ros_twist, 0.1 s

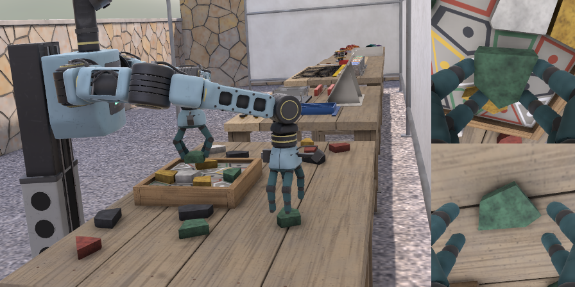R 573 -329 54, 0 0 -100, -40 -92 0, 84, tips 19 -50 131, 19 50 131, -19 50 131, -19 -50 131. L 333 3 108, 1 1 -100, -100 -3 -1, 52, tips 19 35 131, 19 -33 131, -19 -23 131, -19 24 131. Base. Camera 476 -1552 464, -5 98 -21, 100 4 -7

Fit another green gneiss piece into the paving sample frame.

right_twist: {linear: {x: 0.000, y: 0.000, z: 0.000}, angular: {x: 0.00, y: 0.00, z: 0.00}}
right_gripper: {position: 0.085}
right_thumb: {thumb_x: 0.000, thumb_y: 0.000, thumb_z: 0.000}
right_index: {index_x: 0.000, index_y: 0.000, index_z: 0.000}
right_middle: {middle_x: 0.000, middle_y: 0.000, middle_z: 0.000}
right_ring: {ring_x: 0.000, ring_y: 0.000, ring_z: 0.000}
left_twist: {linear: {x: -0.006, y: -0.001, z: -0.003}, angular: {x: 0.00, y: 0.00, z: 0.00}}
left_gripper: {position: 0.037}
left_thumb: {thumb_x: 0.000, thumb_y: 0.000, thumb_z: 0.000}
left_index: {index_x: 0.000, index_y: 0.000, index_z: 0.000}
left_middle: {middle_x: 0.000, middle_y: 0.000, middle_z: 0.000}
left_ring: {ring_x: 0.000, ring_y: 0.000, ring_z: 0.000}
cmd_vel: {linear: {x: 0.000, y: 0.000}, angular: {z: 0.00}}
